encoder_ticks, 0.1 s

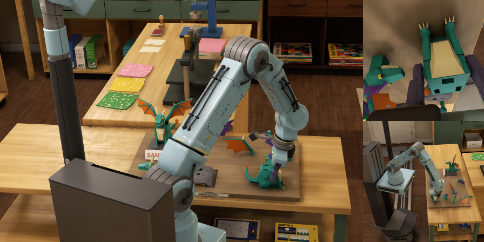R joints 18 42 -1 106 5 50 25, 521 -112 67, -9 24 -97, -94 -34 0, 53. Torso joints 572. Base. Camera -963 -657 1073, 76 45 -47, 49 -87 -4
2252,2528,2042,3254,2099,2614,2327,53,572,0,0,2048

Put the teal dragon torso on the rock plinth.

2251,2518,2040,3254,2094,2627,2327,44,572,0,0,2048
